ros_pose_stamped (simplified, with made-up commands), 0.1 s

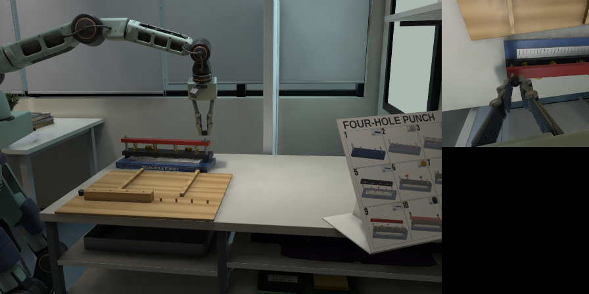R 720 77 149, 2 26 -97, -100 9 1, 16. Base. Camera 684 -1317 439, 6 97 -25, 100 -7 -2
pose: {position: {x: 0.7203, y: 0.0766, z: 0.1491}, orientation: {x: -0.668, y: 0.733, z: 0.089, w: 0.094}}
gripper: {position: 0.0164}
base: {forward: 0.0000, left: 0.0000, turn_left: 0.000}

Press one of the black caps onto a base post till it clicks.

pose: {position: {x: 0.7225, y: 0.0792, z: 0.1473}, orientation: {x: -0.666, y: 0.734, z: 0.089, w: 0.097}}
gripper: {position: 0.0000}
base: {forward: -0.0001, left: 0.0000, turn_left: 0.000}
